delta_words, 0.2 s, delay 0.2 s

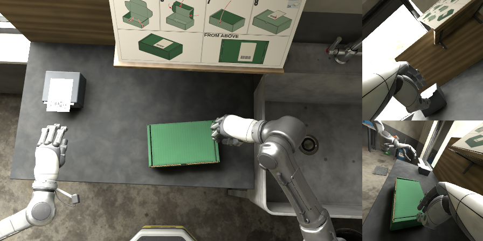R 133 948 136, -17 98 -11, -87 -9 48, 6, tips 17 41 132, 25 62 134, 6 64 135, -11 65 131. L -360 953 146, 2 70 72, -2 72 -70, 32, tips 15 -26 134, 25 -75 135, 6 -75 135, -12 -76 131. Base. Camera 1079, 1 98 20, 100 -1 0

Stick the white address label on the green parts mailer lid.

R left 5 up 4 away 2 tipaway 6 ccw 15 tipright 6 open 6t499495501i500503501m500501501r500500500 L left 46 down 17 away 48 tipaway 6 cw 1 open 1t500500500i500500500m500500500r500499500 B500500500
